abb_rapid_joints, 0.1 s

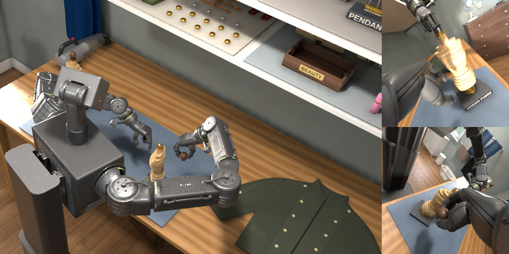R joints 93 38 -96 94 127 -72 -74, 455 -74 288, 1 0 -100, -55 83 0, 24, tips 13 21 104, 20 58 105, 5 57 105, -9 35 47, -18 35 43. L joints 45 64 -68 117 98 -35 -25, 414 119 188, -9 -35 -93, -49 83 -26, 23, tips 12 -15 104, 13 -64 105, 5 -37 62, -9 -34 55, -18 -34 49. Torso joints 802. Base. Camera -422 -879 1596, 53 48 -70, 74 -66 11
T_ROB_R: MoveAbsJ [92.6,37.5,-96.4,94.3,126.9,-72.0,-74.4], vmax, fine, tool0;
T_ROB_R: g_MoveTo 23.9;
T_ROB_R: Set_thumb [12.9,20.9,104.2];
T_ROB_R: Set_index [20.0,57.6,105.2];
T_ROB_R: Set_middle [5.3,57.2,104.6];
T_ROB_R: Set_ring [-8.6,35.3,47.3];
T_ROB_R: Set_little [-18.3,35.2,42.8];
T_ROB_L: MoveAbsJ [45.4,63.9,-67.8,117.4,98.0,-34.7,-24.5], vmax, fine, tool0;
T_ROB_L: g_MoveTo 22.7;
T_ROB_L: Set_thumb [12.4,-14.9,104.2];
T_ROB_L: Set_index [13.1,-63.7,105.3];
T_ROB_L: Set_middle [4.8,-36.7,62.0];
T_ROB_L: Set_ring [-8.7,-34.0,55.0];
T_ROB_L: Set_little [-18.5,-33.7,49.0];
Set_torso [801.9];
Set_base [0.0,0.0,0.0];

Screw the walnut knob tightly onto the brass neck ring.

T_ROB_R: MoveAbsJ [99.6,26.9,-98.0,88.6,134.8,-77.2,-78.5], vmax, fine, tool0;
T_ROB_R: g_MoveTo 9.4;
T_ROB_R: Set_thumb [13.8,33.3,100.9];
T_ROB_R: Set_index [18.9,49.8,103.3];
T_ROB_R: Set_middle [5.3,53.0,103.1];
T_ROB_R: Set_ring [-8.7,35.5,47.2];
T_ROB_R: Set_little [-17.9,35.3,42.7];
T_ROB_L: MoveAbsJ [45.3,63.8,-67.8,117.3,98.0,-34.7,-24.6], vmax, fine, tool0;
T_ROB_L: Set_thumb [12.2,-15.0,104.2];
T_ROB_L: Set_middle [4.8,-36.7,62.2];
T_ROB_L: Set_little [-18.1,-33.8,48.5];
Set_base [-0.1,0.1,0.0];
